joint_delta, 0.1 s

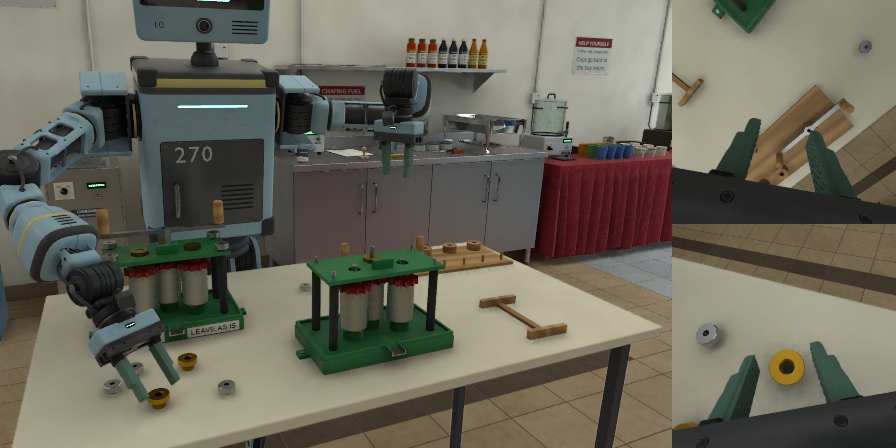R joints 78 37 -101 69 76 -18 8, 633 -219 40, 60 38 -71, 54 -84 0, 52. L joints 83 75 -55 119 -84 109 163, 349 389 317, 0 0 -100, -87 -49 0, 47. Torso joints 513. Base. Camera 1473 -272 540, -88 39 -27, 40 91 1

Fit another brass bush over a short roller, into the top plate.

R489494504493467504533500 B500500500
